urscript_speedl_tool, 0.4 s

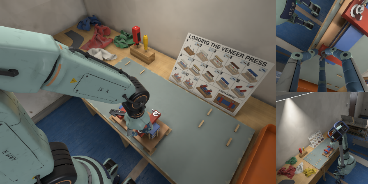R -39 589 254, 0 100 -1, 66 1 75, 25, tips 0 -20 147, 18 7 146, -18 12 147. Base. Camera 741, -6 79 61, 100 7 0

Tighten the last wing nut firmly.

speedl(in_tool([0.007, 0.000, -0.001, 0.00, 0.00, 0.77]), a=5)
rq_move(212)
set_thumb([0.000, 0.000, 0.000])
set_index([0.003, 0.001, 0.002])
set_middle([0.003, -0.002, -0.001])
set_base([0.000, 0.000, 0.000])
